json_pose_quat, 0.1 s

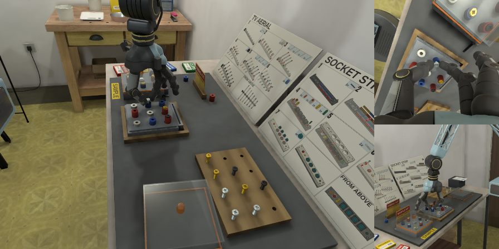R 455 416 85, 3 3 -100, 82 57 5, 10, tips 0 -18 176, 30 94 176, 0 15 178, -30 94 176. Camera 434 -233 483, 19 77 -61, 98 -18 7
{"arm": {"position": [0.455, 0.416, 0.085], "rotation": [0.007, 0.461, 0.887, 0.023], "gripper": 0.010, "thumb": [0.000, -0.018, 0.176], "index": [0.030, 0.094, 0.176], "middle": [0.000, 0.015, 0.178], "ring": [-0.030, 0.094, 0.176]}}

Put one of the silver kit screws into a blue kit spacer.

{"arm": {"position": [0.456, 0.415, 0.080], "rotation": [0.008, 0.462, 0.887, 0.024], "gripper": 0.011, "thumb": [0.000, -0.019, 0.176], "middle": [0.000, 0.016, 0.178]}}
